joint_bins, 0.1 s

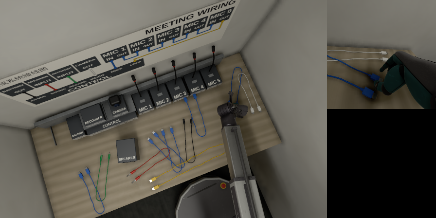R joints 20 74 224 -42 -73 127, 685 -366 38, 29 -19 -94, -61 -79 -3, 14, tips 15 25 122, 15 70 123, 6 36 87, -8 32 78, -18 32 70. Torso joints 699. Base. Camera 626 146 1404, 17 -7 -98, -42 -91 0

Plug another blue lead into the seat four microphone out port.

128 128 130 128 128 128 36 128 128 128 128 128 128 128 128 128 128 128 128 128 128 128 128 128 128 128
